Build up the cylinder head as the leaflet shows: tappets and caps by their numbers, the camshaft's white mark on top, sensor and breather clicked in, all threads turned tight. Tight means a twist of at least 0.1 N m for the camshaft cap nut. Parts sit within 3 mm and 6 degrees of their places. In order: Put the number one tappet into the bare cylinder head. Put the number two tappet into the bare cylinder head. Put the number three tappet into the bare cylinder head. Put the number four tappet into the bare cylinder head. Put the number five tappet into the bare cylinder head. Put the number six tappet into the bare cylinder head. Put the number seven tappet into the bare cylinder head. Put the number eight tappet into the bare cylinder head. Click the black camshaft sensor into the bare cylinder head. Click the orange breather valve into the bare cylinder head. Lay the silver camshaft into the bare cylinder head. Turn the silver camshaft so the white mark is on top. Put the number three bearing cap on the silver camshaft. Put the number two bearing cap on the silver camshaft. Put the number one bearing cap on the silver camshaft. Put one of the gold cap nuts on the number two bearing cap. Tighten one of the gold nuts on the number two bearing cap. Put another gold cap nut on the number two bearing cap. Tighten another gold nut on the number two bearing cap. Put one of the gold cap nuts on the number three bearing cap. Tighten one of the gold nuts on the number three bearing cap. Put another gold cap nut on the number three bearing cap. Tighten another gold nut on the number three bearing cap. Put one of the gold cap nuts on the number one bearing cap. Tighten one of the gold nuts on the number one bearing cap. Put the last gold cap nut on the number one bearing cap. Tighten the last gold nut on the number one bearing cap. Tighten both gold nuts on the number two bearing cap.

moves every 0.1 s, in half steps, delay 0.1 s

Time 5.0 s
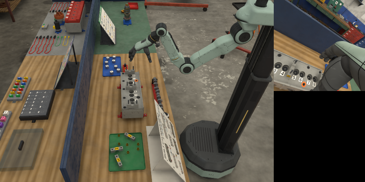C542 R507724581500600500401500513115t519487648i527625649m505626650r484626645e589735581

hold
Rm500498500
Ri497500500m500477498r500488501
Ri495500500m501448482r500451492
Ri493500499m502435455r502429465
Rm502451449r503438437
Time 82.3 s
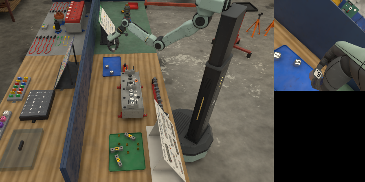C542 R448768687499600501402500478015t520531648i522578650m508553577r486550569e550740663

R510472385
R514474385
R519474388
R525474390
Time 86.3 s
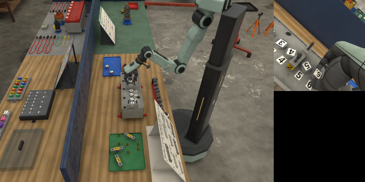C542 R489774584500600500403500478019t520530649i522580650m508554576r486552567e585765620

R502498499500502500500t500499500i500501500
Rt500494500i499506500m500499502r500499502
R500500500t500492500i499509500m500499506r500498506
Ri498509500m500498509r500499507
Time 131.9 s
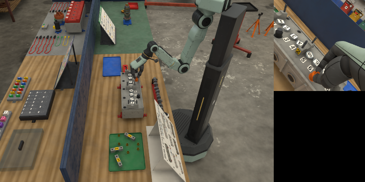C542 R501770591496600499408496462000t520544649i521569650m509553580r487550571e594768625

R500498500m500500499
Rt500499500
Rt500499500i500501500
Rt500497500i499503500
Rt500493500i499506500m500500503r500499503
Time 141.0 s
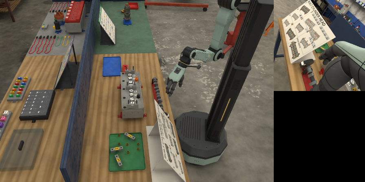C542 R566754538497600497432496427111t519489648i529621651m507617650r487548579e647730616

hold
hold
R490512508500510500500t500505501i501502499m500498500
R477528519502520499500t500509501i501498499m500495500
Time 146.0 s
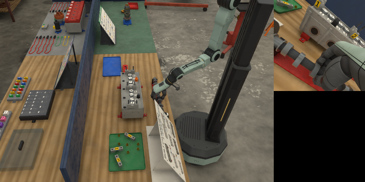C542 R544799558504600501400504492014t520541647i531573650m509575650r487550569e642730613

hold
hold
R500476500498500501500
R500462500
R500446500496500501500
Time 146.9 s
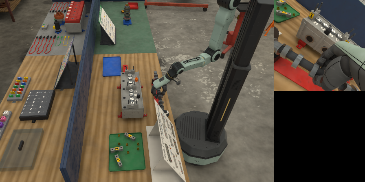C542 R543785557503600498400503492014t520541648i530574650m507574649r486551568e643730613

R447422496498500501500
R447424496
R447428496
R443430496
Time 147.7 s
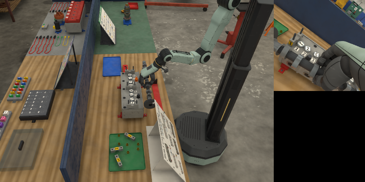C542 R518760555504600497400503492014t520541648i530574650m507574649r486551568e619725602

R424466497
R426472496
R432478496
R447482496498500501500
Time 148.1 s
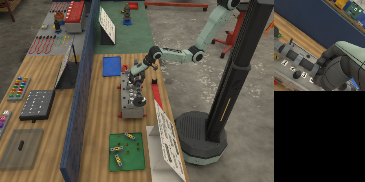C542 R501755554504600497400504492014t520541648i530574650m507574649r486551568e604719597

R467484498
R487484499
hold
hold
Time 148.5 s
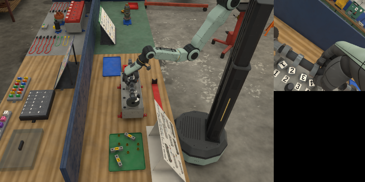C542 R492755553505600497400504492014t520541648i530574650m507574649r486551568e597715595

hold
R501500504494500500500
R500516504492498501500
R500526506492498501500
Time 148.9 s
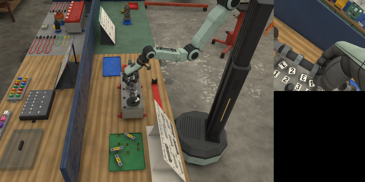C542 R492755553504600496400503492014t520541648i530574650m507574649r486551568e597715595

R500522504494500500500
R503520501496500500500
R503520501
R503518501
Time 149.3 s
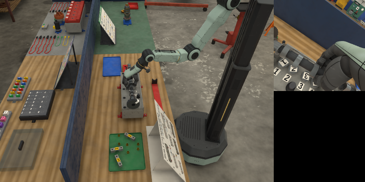C542 R491764554504600492400504491014t519541648i530574650m507575649r486551568e599716597

R503512501
R503506501
R503506503
R503506503
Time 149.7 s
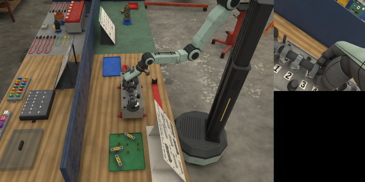C542 R491769554504600492400504491014t520541648i530574650m507574649r486551567e599717597

R504510505
R504506505
hold
hold
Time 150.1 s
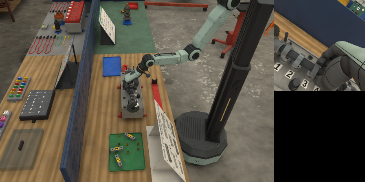C542 R492772553503600493400502491014t519541647i530574650m507574649r486551567e599717597

R501506504t503517494i499490496m500491496
R501506504497500497500t501506498i500496499m500497499
Rt501500500i500501500m500501500r500500501
R502502506497502497500t500499500r499500500
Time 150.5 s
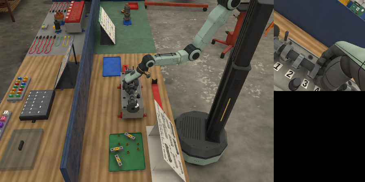C542 R491772553503600494400502490015t519540648i530574650m508574649r486551567e599717597

R501500504501502497500i500501500m500501500r499500500
R501500504507502497500t500500499i500501500m500501500r501500500
R503498503512502498500t501499500i500503500m500503500r501500500
R503498501513500499500t500494500i500507500m500507500r501499502
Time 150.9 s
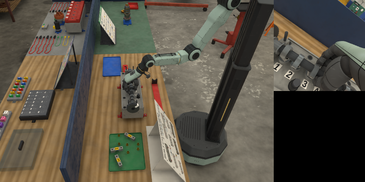C542 R491772553503600496400502492020t519537648i530576650m507576650r485551567e599716596

R503500501508500499500t501489501i500510500m500509500r501498509
R504502500504502499500t501484500i500511500m500511500r501499509
R503502501502500499500t501486500i501511499m501511500r501499509
R501502502500498500500t500492500r500500507
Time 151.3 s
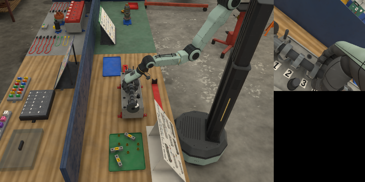C542 R491771554503600502400503493039t519527648i530586650m508585650r487548573e598715594

hold
R501498502i500501500m500501500r500500505
R501480502t500501500
R502460499
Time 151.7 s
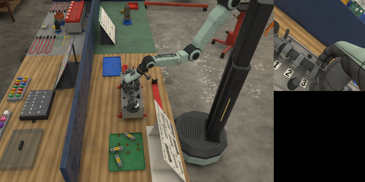C542 R491771554503600502400503492055t520519648i531593649m508593650r487548580e598716594

R503442484r500501500
R503434469r500500498
R502450461
R502476461
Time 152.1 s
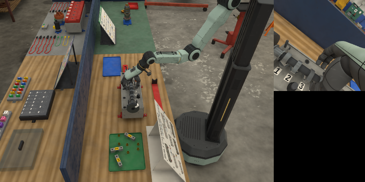C542 R492760551502600502400503492054t520520648i531593650m508593650r487549582e597715593

R502492476r500500499
R501498491
hold
hold
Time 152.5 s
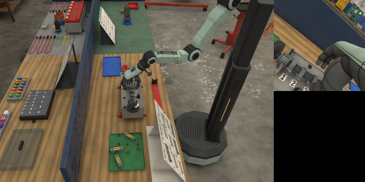C542 R492757545503600502400503492054t520520648i531593650m508593650r487548580e596713590

hold
hold
R500502500
R500504500
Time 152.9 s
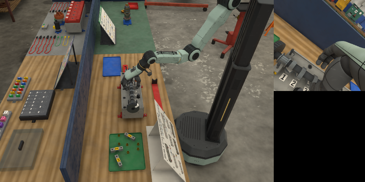C542 R492757545503600502400503492054t520520648i531593650m508593650r487548580e596713590

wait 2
R500500500
hold
Rt500499501i500501501
Rt500493501i498509502m499488494
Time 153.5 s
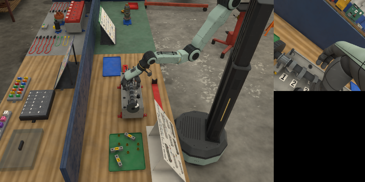C542 R492758545503600502400503492054t520520648i531593650m508593650r487548580e596713590

Rt500482502i494520502m498473479
Rt500473500i492527499m499463457
Rt500474498i491522497m501472452
Ri494513496m501487462
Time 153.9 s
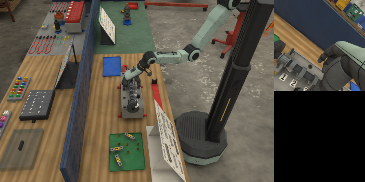C542 R492757545503600502400503492067t519503650i526612652m506566628r487548580e596713590

Ri497505498m501496485
Rm500499493
Rm500500497
hold
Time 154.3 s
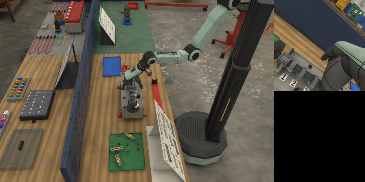C542 R492757545503600502400503492081t519487647i520622649m508552593r487548580e596713590

R501498491t500508501i500496501
R499494475t500512501i500492501
R499488451t500514501i500490500
R498484426499500503500t500506500i500493499
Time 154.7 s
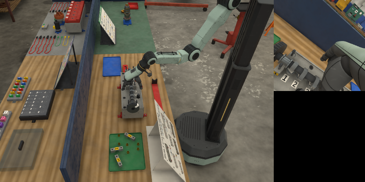C542 R492757542503600502400503492072t520494648i520616651m508552590r487548580e595712588

R500482410t500505500
R501480406499500503500t500506500i500502499
R499482408497500503500t500515500i500492501m500500497r500500497
R500488410t500501500i500499500m501500500r499500500
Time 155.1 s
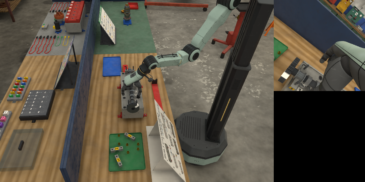C542 R492753524501600502400502492059t520503649i520610650m508552590r487548580e592706578

R503504430
R507528461499500503500m500500501r500500501
R504540488
R494534500
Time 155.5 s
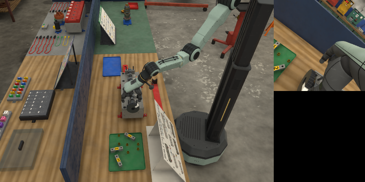C542 R493755509500600501400500492057t520505649i520608650m508552589r486548580e589700570

R485522501
R484518502
R487512501
hold
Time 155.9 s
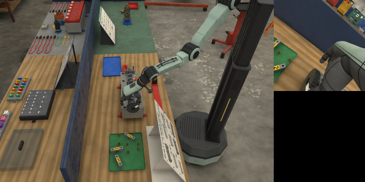C542 R491760509500600501400500492060t520502648i520609650m508552589r487548579e588698569

R496504500i499500500
R489498500t500506501
R485494501t500507501
R485492499t500509501
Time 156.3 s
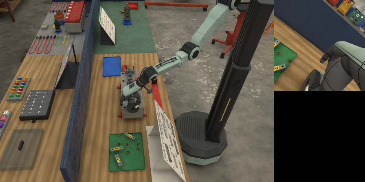C542 R490761508500600501400500492063t519498648i519609650m508552589r487548579e586696568

R485494499t500511501
R483496500t501512501
R483498500t501513501
R481500501t501513501
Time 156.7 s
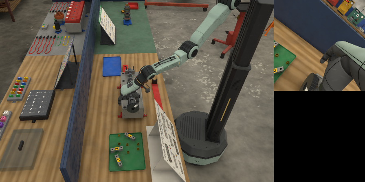C542 R487759508500600500400500492063t519498648i519609650m508552589r487548579e584693567

R485504501t501513501
R492506501t501513501
Rt502513501
hold
